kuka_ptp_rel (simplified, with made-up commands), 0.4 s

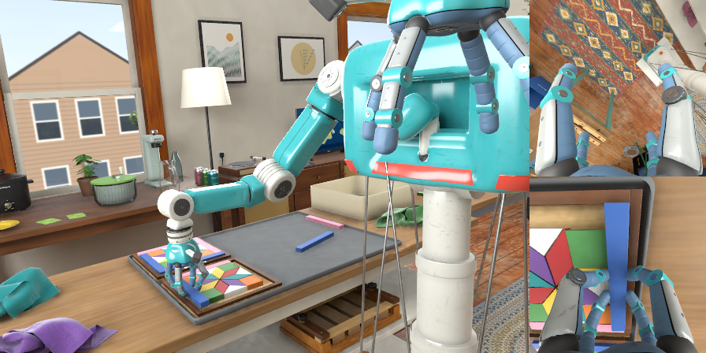R joints 21 26 -3 71 26 -95 48, 415 -421 40, -4 0 -100, 67 -74 -3, 32, tips 0 -23 122, 22 0 123, 0 23 122, -22 0 123. L joints 86 55 -62 75 -85 105 -52, 497 292 448, 0 1 -100, -1 -100 -1, 126, tips 0 73 123, 73 0 123, 0 -73 123, -73 0 123. Torso joints 589. Base. Camera 804 466 479, -58 -79 -18, -80 60 -7

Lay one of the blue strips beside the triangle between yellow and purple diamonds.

R: PTP_REL {A1 0.07, A2 0.00, A3 0.00, A4 0.06, A5 -0.01, A6 -0.12, A7 0.05}
R: GRIP(38.9)
R: SET_thumb({thumb_x 0.0, thumb_y -11.6, thumb_z 3.3})
R: SET_index({index_x 16.2, index_y 2.0, index_z 5.4})
R: SET_middle({middle_x 0.0, middle_y 15.6, middle_z 5.4})
R: SET_ring({ring_x -15.9, ring_y 2.0, ring_z 5.2})
